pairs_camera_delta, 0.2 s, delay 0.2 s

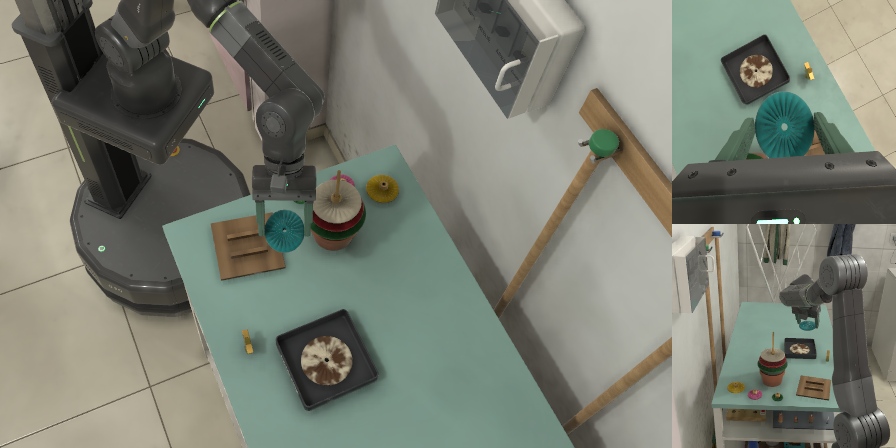R -94 8 1368, -3 83 55, -100 -1 -5, 72. Base. Camera 1454, 5 -49 -87

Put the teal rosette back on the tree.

position x=+60 y=-77 z=+19 rotation rx=+0.2 ry=-3.0 rz=-4.8 grip=-1 | base forward=+0 left=+0 turn_left=+0.0
